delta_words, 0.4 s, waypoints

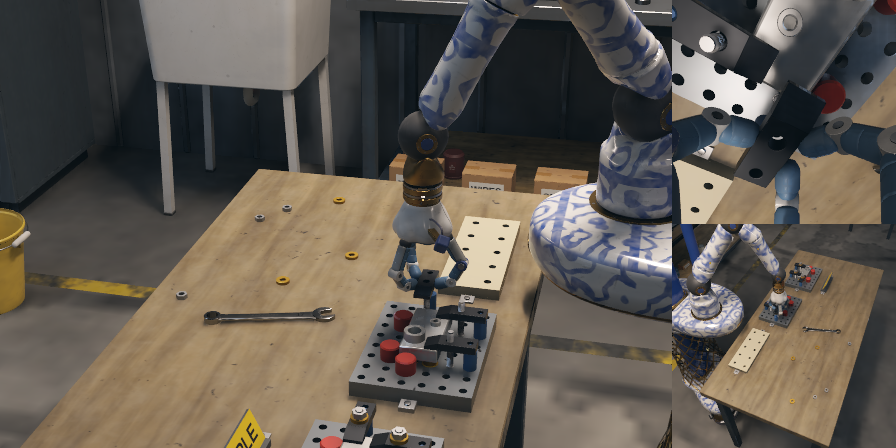R 114 862 1537, 0 100 -1, -97 0 26, 25, tips 0 -27 133, 14 11 131, -14 11 131. Base. Camera 944, -1 44 90, 100 2 0

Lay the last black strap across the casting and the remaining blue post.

R down 16 tipaway 0 close 15t500507497i498493497m501493498 B500500500
